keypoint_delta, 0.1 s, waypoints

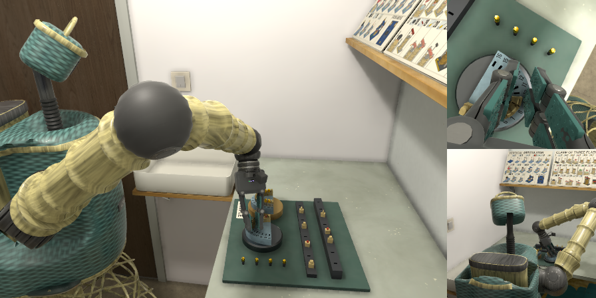R 65 562 753, 5 88 -48, -99 -1 -12, 19. Base. Camera 646, -1 40 91, 100 4 0

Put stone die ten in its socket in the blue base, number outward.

R502480501500500499500500499 B500500500
